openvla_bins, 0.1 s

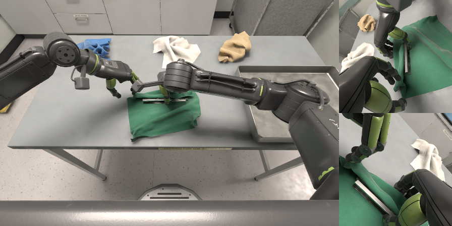R -16 -67 619, 0 53 85, -22 -83 51, 43, tips 16 15 124, 21 71 125, 3 74 125, -13 72 121, -27 69 109. L -151 -71 567, 1 53 85, -91 35 -22, 35, tips 15 -21 124, 24 -72 125, 6 -72 125, -10 -40 66, -21 -39 59. Base. Head 0 58. Camera 1326, 0 -53 -85

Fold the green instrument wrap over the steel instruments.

128 128 128 128 128 128 74 128 128 128 128 128 128 128 128 128 128 128 128 128 128 128 132 125 136 128 128 128 93 128 128 128 128 128 128 128 128 128 128 128 128 128 128 128 128 128 128 128 128
